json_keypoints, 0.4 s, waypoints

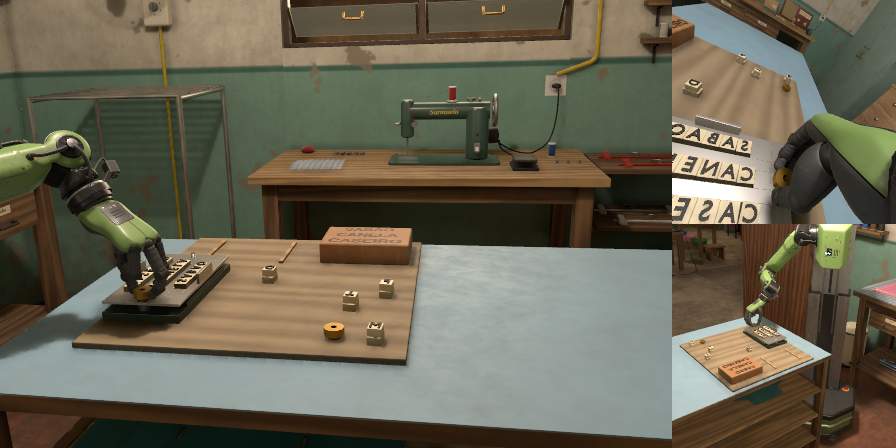R 348 -375 59, 8 4 -100, 50 -87 0, 22, tips 12 27 124, 23 61 125, 8 68 125, -10 43 56. Base. Camera 149 -1314 407, 48 84 -27, 86 -50 -3
{"arm": {"points": [339.4, -380.0, 178.1, 337.8, -356.6, 58.5, 359.0, -393.4, 58.6], "thumb": [12.0, 26.9, 123.8], "index": [23.2, 60.8, 124.8], "middle": [7.8, 67.9, 124.5], "ring": [-9.8, 42.6, 55.8]}, "base": [0.0, 0.0, 0.000]}

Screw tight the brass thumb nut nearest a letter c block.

{"arm": {"points": [338.9, -380.4, 178.1, 334.4, -351.6, 58.6, 361.6, -399.0, 58.6], "thumb": [14.5, 21.1, 123.7], "index": [23.3, 70.4, 124.8], "middle": [6.8, 71.6, 125.0], "ring": [-9.8, 40.4, 63.3]}}
